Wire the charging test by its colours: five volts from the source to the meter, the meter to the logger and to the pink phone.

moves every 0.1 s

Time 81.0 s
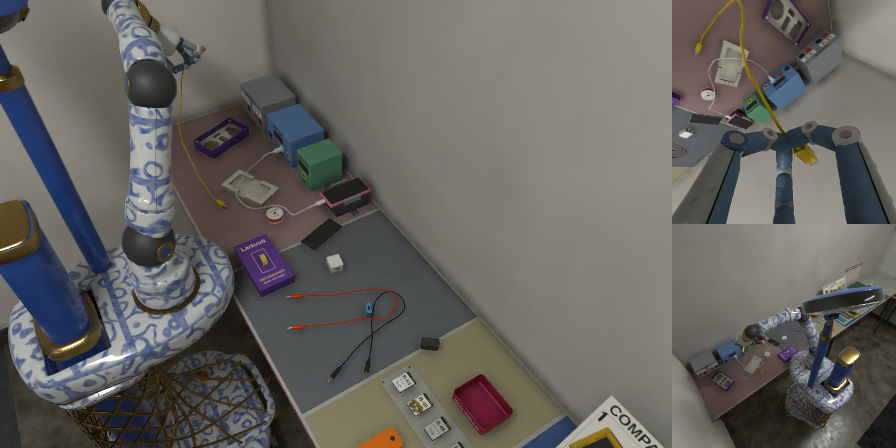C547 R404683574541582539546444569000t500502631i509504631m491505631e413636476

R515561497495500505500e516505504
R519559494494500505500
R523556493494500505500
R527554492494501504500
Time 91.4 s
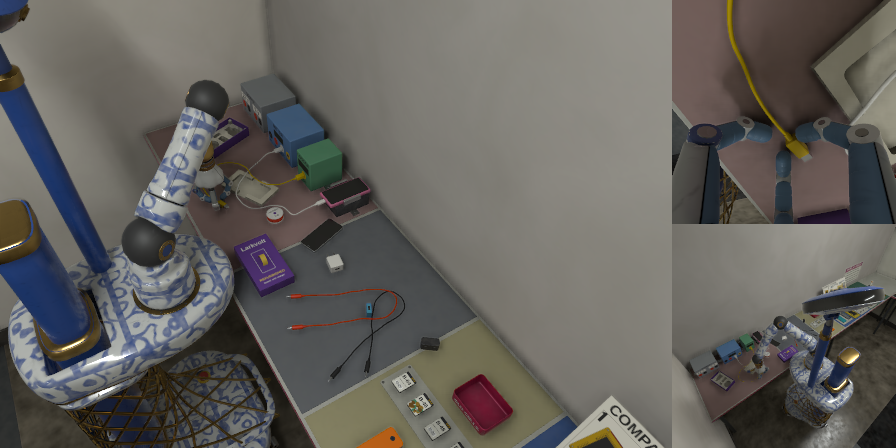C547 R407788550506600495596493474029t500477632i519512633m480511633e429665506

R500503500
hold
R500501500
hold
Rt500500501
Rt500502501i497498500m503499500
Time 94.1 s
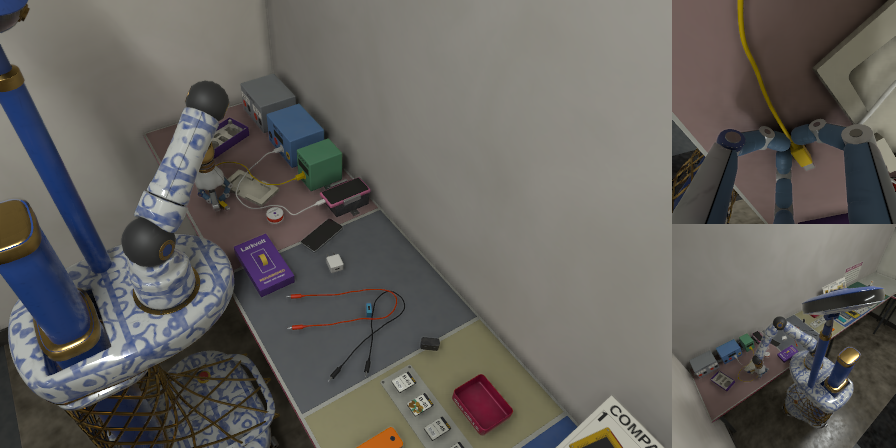C547 R407790551506600495596493474007t500499632i515509632m486508632e429666507

Rt500517483i474485476m525486476
R500498500t500513489i481488484m517490486
R500491500t500510492i486491489m514491489
R500484500t500507496i491495494m510493494
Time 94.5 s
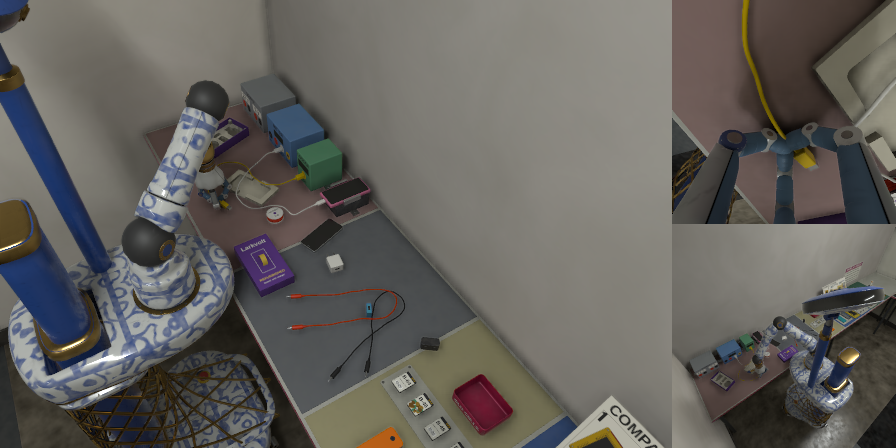C547 R407789550506600495596493474000t500502629i508505629m491506629e429665507

R500481500t500506497i492496495m509494495
R500482500
R500488500t500507495i490495493
Rm510493493
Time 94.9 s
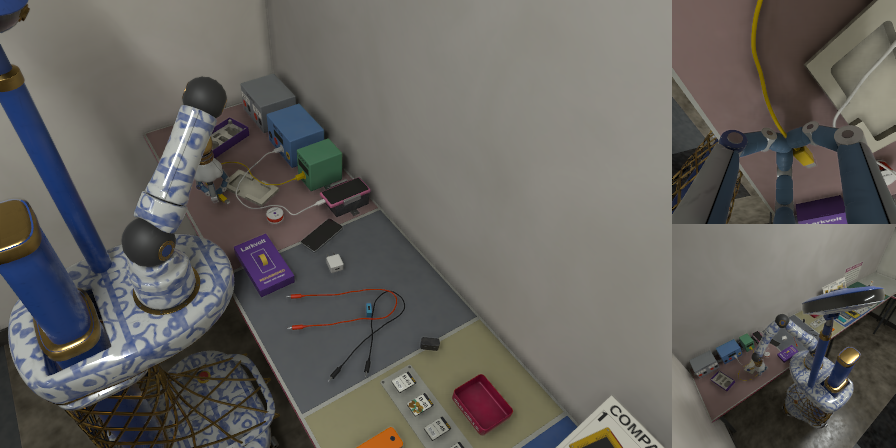C547 R407782550506600496596493474000t500501631i510505630m491506630e429660503

R500499500
hold
hold
R501497500500499500500
R502483502500498500500e504494492
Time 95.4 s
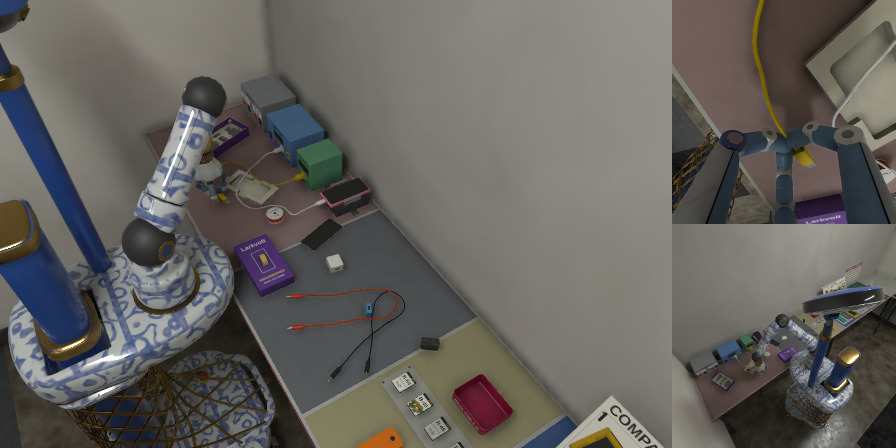C547 R407781550506600495596493474000t500501631i510505630m491506630e429660503

R503468503501496500500e504485483
R504457504504490499500e502476475
R506452506507483499500t500510493i487493491m513492491
R510452509508479498500t500511491i485492488m515491488
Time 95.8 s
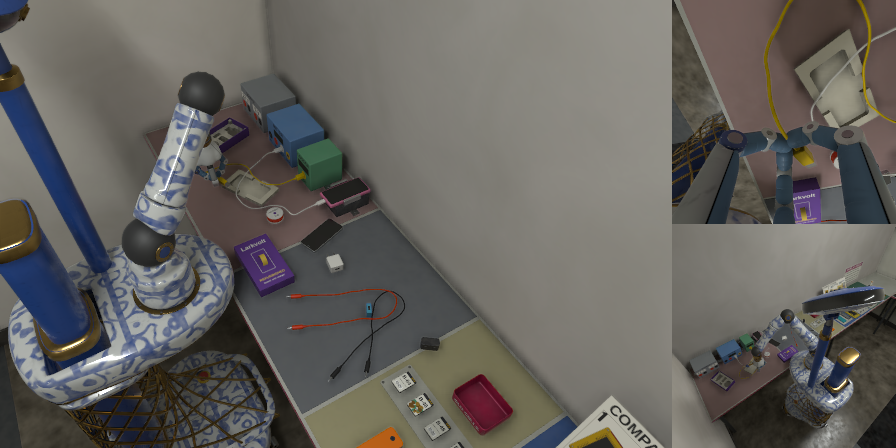C547 R409764553507600503599493489000t500501631i510505630m491506630e430651493

R514457513508477497500t500513489i483490485m517489485
R520469521506475496500t500515487i480489482m520488482
R526483527504475495500t500516484i478488479m522487479e516507497
R530501530501475494500t500517484i477487478m522486478e520519510
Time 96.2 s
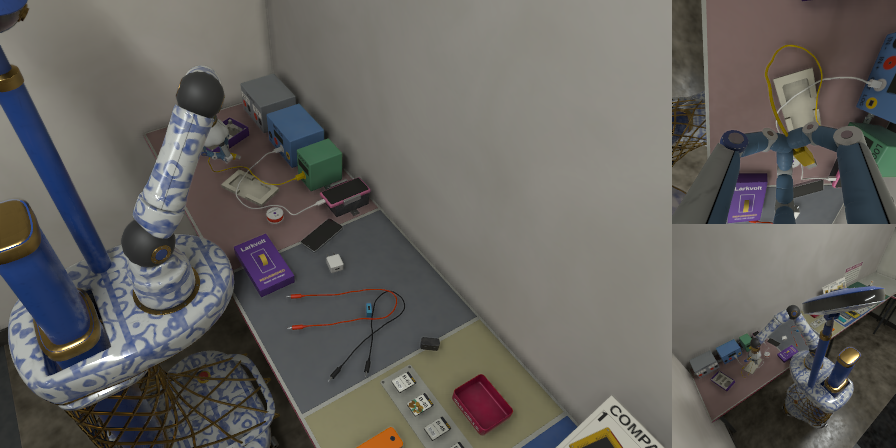C547 R415750560509599515597488520000t500502631i509505630m491506630e434648485

R530515529498474493500e519526520
R528524528495474492500m522486478e517532526
R526529527493475492500
R523535524490476493500
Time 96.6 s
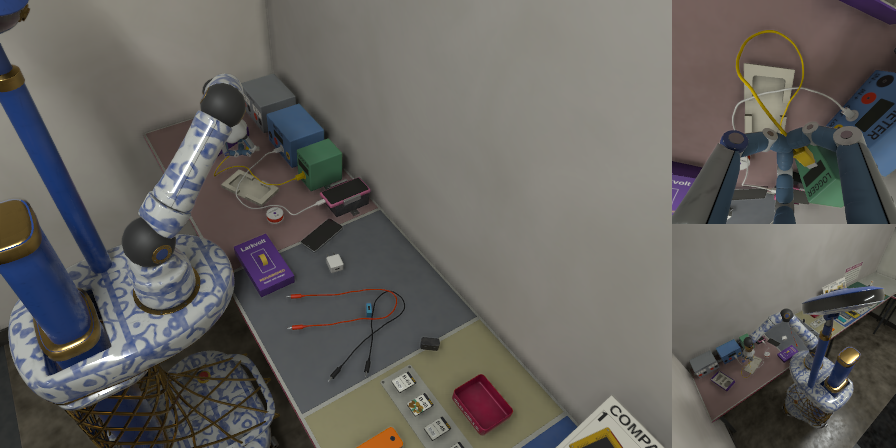C547 R429758574513598513578481559000t500502631i509505630m491506630e441661496

R521540521489477494500
R519541518490481494500
R518538516491484495500
R519529514494489497500
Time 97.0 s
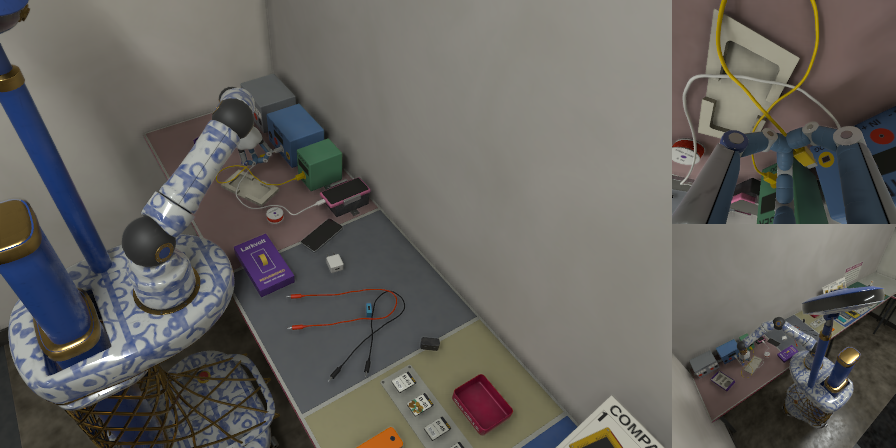C547 R437773582518598504558487580000t500502631i509505630m491506630e442680509

R521520513498494498500
R518511510
R513505508500500499500e502513503
R507502505t500516486i479488481m521487480
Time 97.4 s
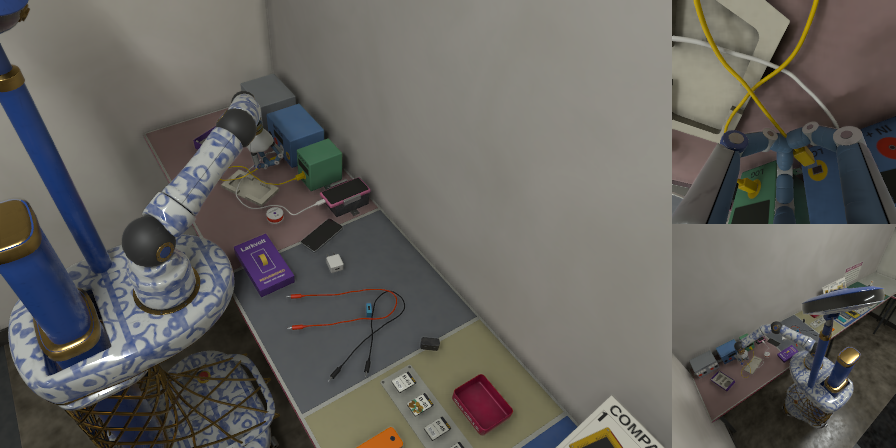C547 R446781587520598501551489585000t500502631i509505630m491506630e442688512

R504501502t500512489i483490485m517489485
R501500500t500509492i487492490m513491490
Rt500507494i490494492m510493492
hold
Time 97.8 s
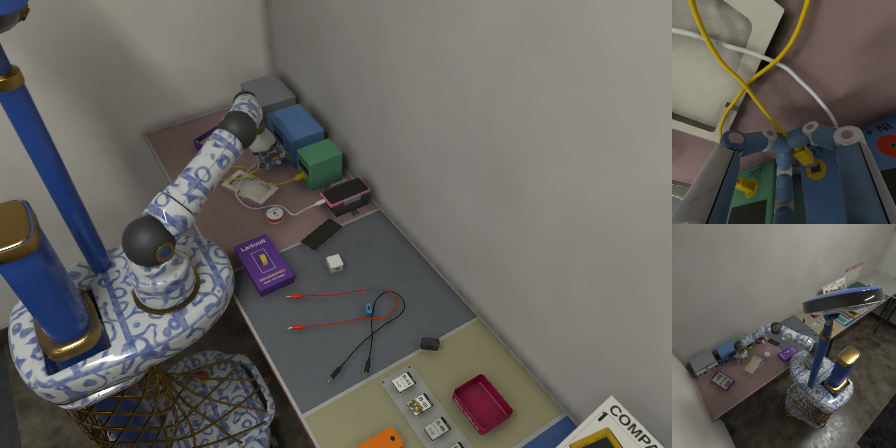C547 R447781588520598501551489585000t500502631i509505631m491506631e442689512

Ri489494492m511493492
hold
hold
R504499502
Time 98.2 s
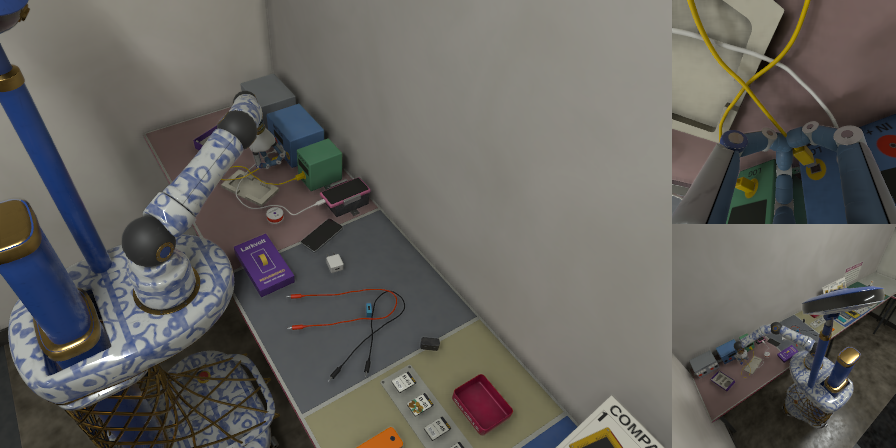C547 R447781588520598501551489585000t500501631i510505631m491506631e442689512

R507499503501500501500
R506500503
R504500502
R503500501
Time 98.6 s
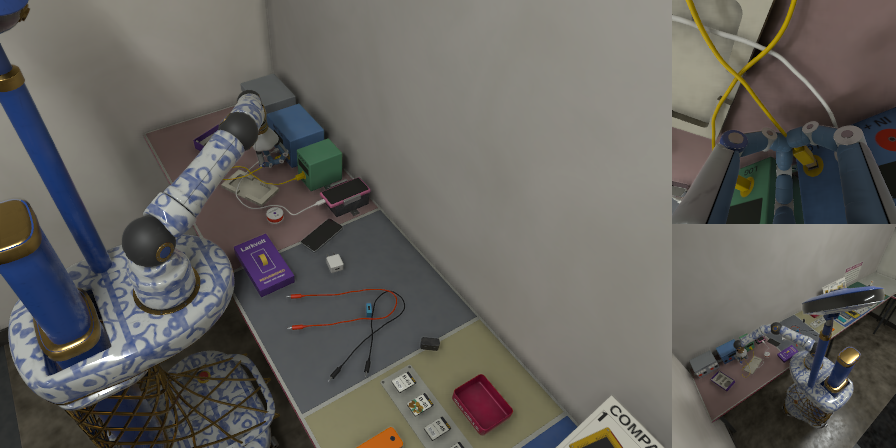C547 R449781589519598502551488585000t500501631i510505631m491506631e443690513

R504500501
R504500501
R503500502
R502500501
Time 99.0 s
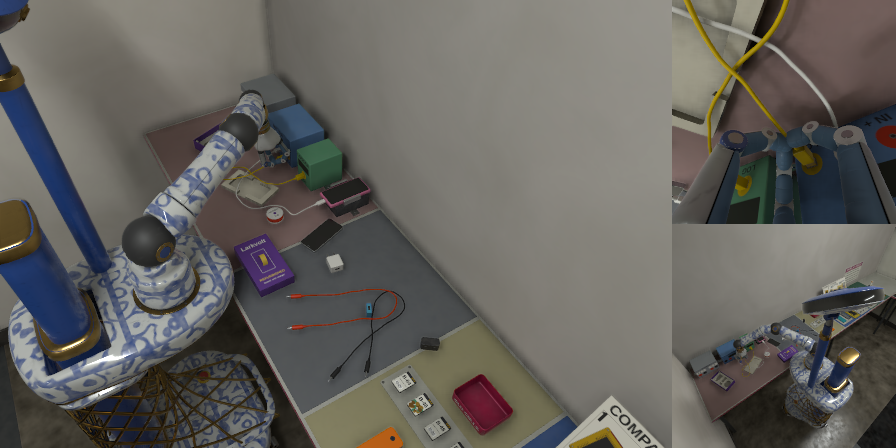C547 R451781590519598502551488585000t500501631i510505631m491506631e443691513

hold
Rt500510492i486493490m514492490
Rt500512490i484492487m516491487
R501500500500500499500t500515487i481490483m519489483
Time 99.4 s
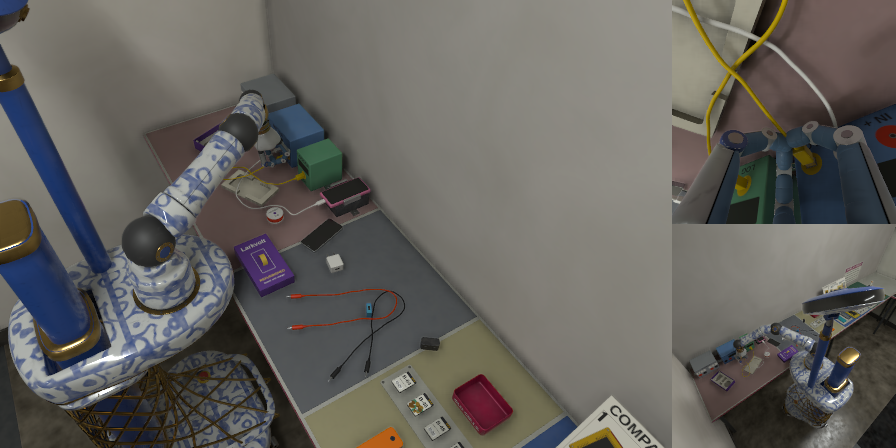C547 R451781590519598502551488585000t500501631i510505631m491506631e443691513

R503500501503502495500t500516485i479488480m521487480
R505500502505505490500t500518483i477487477m523486477
R507499503506506488500
R509500505506505489500
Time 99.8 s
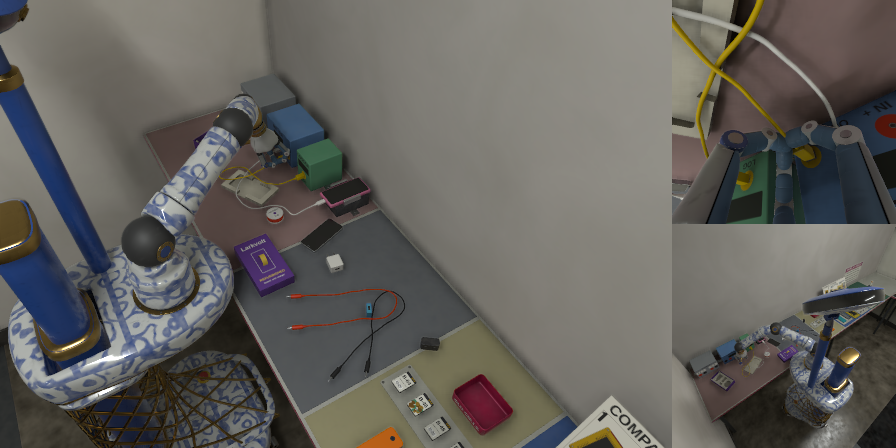C547 R452782591533594507554475581000t500501631i510504630m491505631e440688513

R512499506504504493500i477488478
R514499506
R511500505t500518483
R509500504
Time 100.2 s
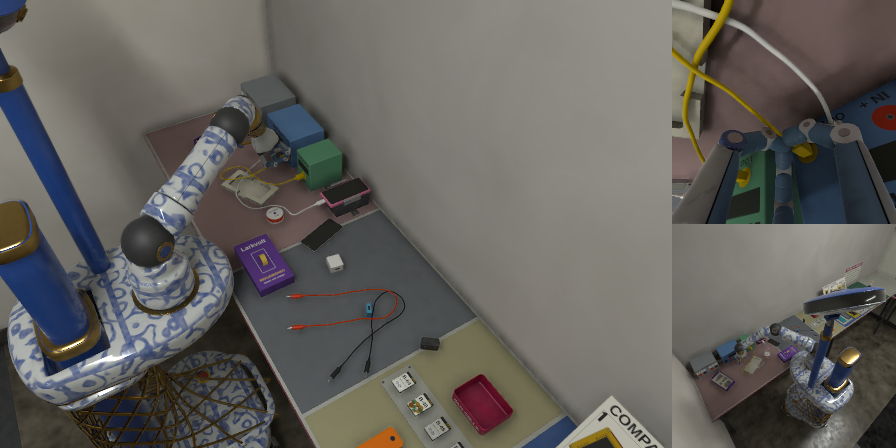C547 R454782592537593508554472579000t500500631i510500630m491505631e438688514

R509500504
hold
R509500503500501499500
hold
hold
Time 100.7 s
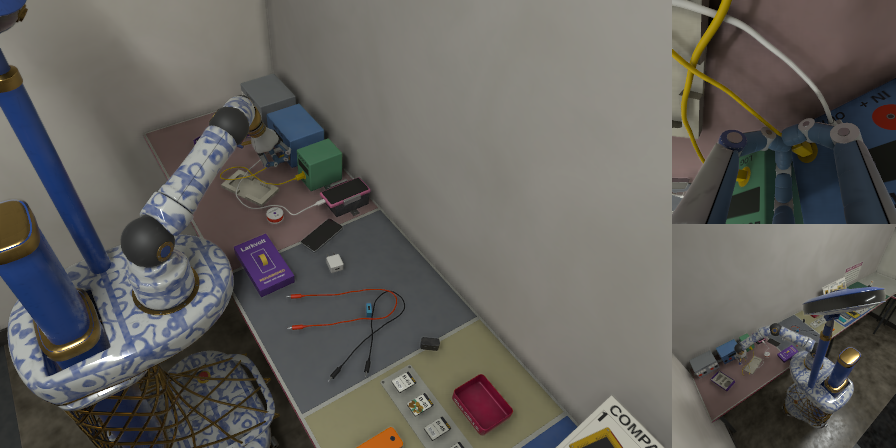C547 R454782592537592508554471579000t500500631i510500630m491504631e438688514

R505500502
R501500501t500510490i483496486m516491485
R501500501t500492499i496503497m502499496
Rt500483500i507509502m492505501
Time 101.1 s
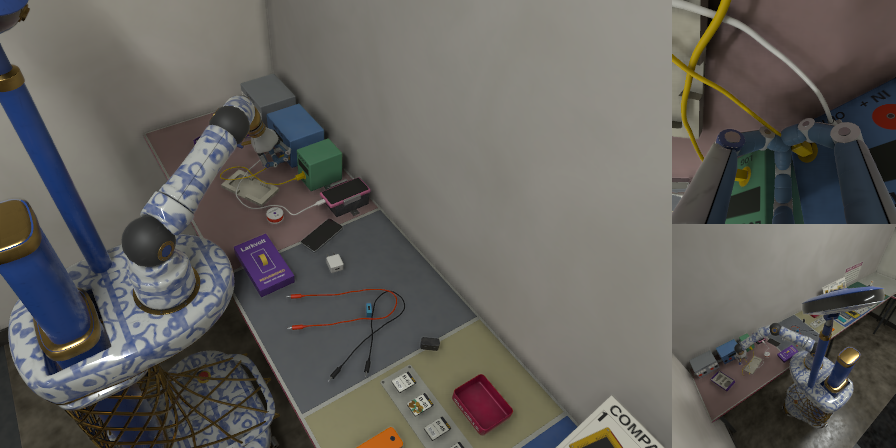C547 R454782592538592508555471579000t500497630i511499629m491504630e438687514

R502500500t500480502i508512503m491507502
R500497499t500479503i509514504
R496487495t500490502i508513504
R490475489t500498500i504508502e504477487
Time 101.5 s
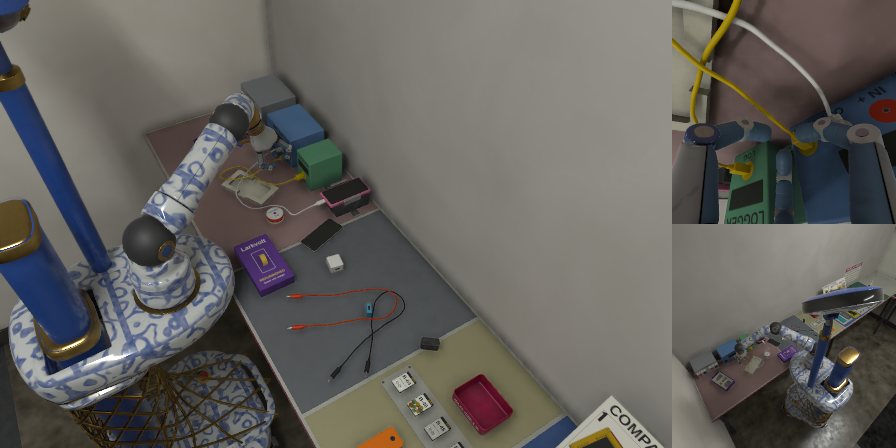C547 R454779591538592508555471578028t500477633i519511632m483510632e438685514

R488465478501502501500t500502500i500500501
R491462469503506502500i498497500
R494464461506513505500t500501500
R498467456509519507500i498498499
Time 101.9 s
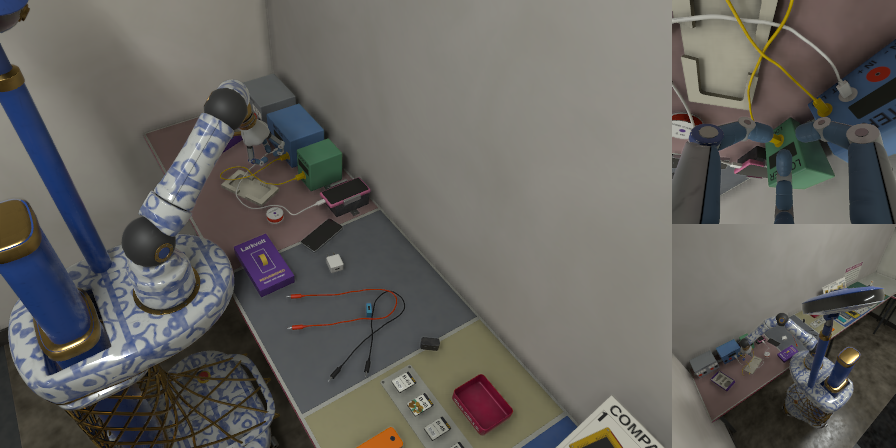C547 R449762576535593511566468568027t500479633i519511633m482511632e440667502

R504475453510523508500
R509482452511525509500e504464455
R513488453511527509500e502470456
R515493454511528509500e498474460
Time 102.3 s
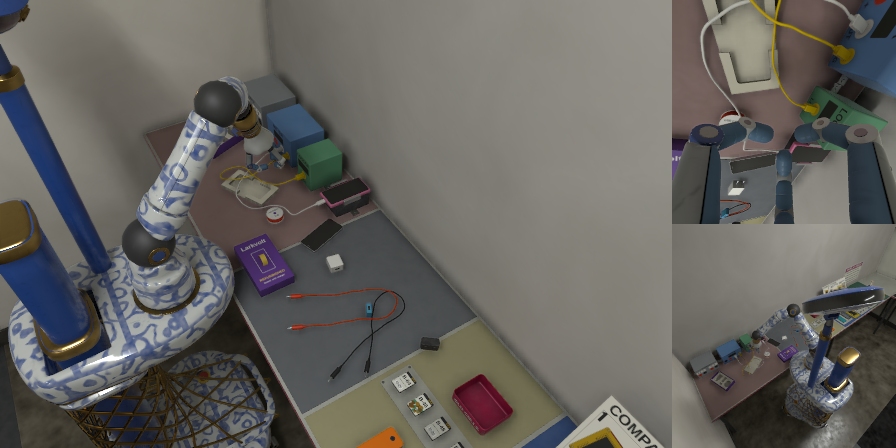C547 R454755556528595515589469533026t500479632i518511632m482511632e441650483

R516496456510528508500e495477463
R517497457510528508500
R517499458509529508500
R517500459508530507500
